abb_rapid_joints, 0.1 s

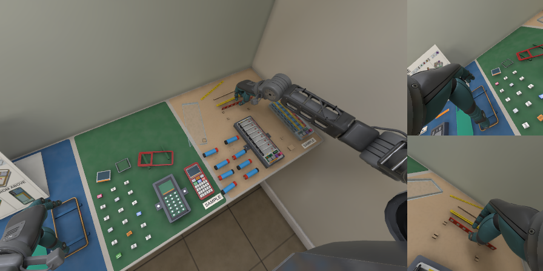R joints 2 48 -14 96 34 -45 20, 545 -401 872, 9 2 -100, 100 0 9, 4, tips 15 32 125, 16 61 126, 6 43 74, -10 40 66. L joints -31 46 9 142 26 -71 32, 368 312 980, 0 1 -100, -100 0 0, 96, tips 15 12 123, 21 -106 124, 4 -106 125, -13 -107 122. Torso joints 452. Base. Camera 184 50 1499, 39 -30 -87, -51 -86 7
T_ROB_R: MoveAbsJ [2.4,47.5,-14.2,96.1,34.3,-45.4,20.0], vmax, fine, tool0;
T_ROB_R: g_MoveTo 4.5;
T_ROB_R: Set_thumb [15.4,32.4,124.6];
T_ROB_R: Set_index [16.0,60.6,125.8];
T_ROB_R: Set_middle [6.4,43.1,74.2];
T_ROB_R: Set_ring [-10.0,40.1,66.1];
T_ROB_L: MoveAbsJ [-30.7,46.2,9.0,141.9,25.8,-70.8,31.9], vmax, fine, tool0;
T_ROB_L: g_MoveTo 96.0;
T_ROB_L: Set_thumb [15.0,12.0,123.1];
T_ROB_L: Set_index [21.1,-105.6,124.2];
T_ROB_L: Set_middle [4.0,-106.2,125.3];
T_ROB_L: Set_ring [-12.6,-106.9,121.5];
Set_torso [451.7];
Set_base [0.0,0.0,0.0];

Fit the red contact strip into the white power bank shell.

T_ROB_R: MoveAbsJ [4.8,41.0,-13.2,93.5,22.1,-50.5,29.8], vmax, fine, tool0;
T_ROB_R: Set_thumb [15.4,33.1,124.7];
T_ROB_R: Set_index [15.8,61.1,125.8];
T_ROB_R: Set_middle [6.3,43.4,73.6];
T_ROB_R: Set_ring [-10.0,40.1,66.2];
T_ROB_L: MoveAbsJ [-30.7,46.2,9.1,141.9,25.8,-70.8,31.9], vmax, fine, tool0;
Set_base [0.0,-0.2,0.0];
